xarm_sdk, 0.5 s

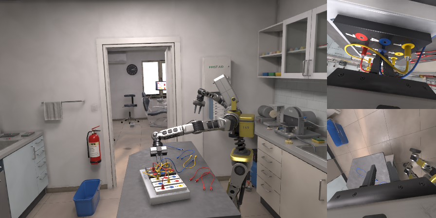R 418 -222 289, 25 0 -97, -88 -42 -22, 32. L 406 686 94, -39 58 -72, -83 -56 -1, 11. Base. Camera -215 1985 679, 41 -90 -15, -91 -40 -4
right.set_servo_cartesian([417.8, -222.3, 289.3, -167.1, -5.9, -65.6])
right.set_gripper_position(244)
left.set_servo_cartesian([406.0, 685.7, 94.4, -179.4, 44.2, -55.3])
left.set_gripper_position(82)
base.move(0.0, 0.0, 0.0)

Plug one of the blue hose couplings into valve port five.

right.set_servo_cartesian([418.6, -221.1, 289.4, -167.2, -5.9, -65.6])
left.set_servo_cartesian([407.6, 683.2, 66.3, -179.9, 43.5, -55.8])
left.set_gripper_position(0)
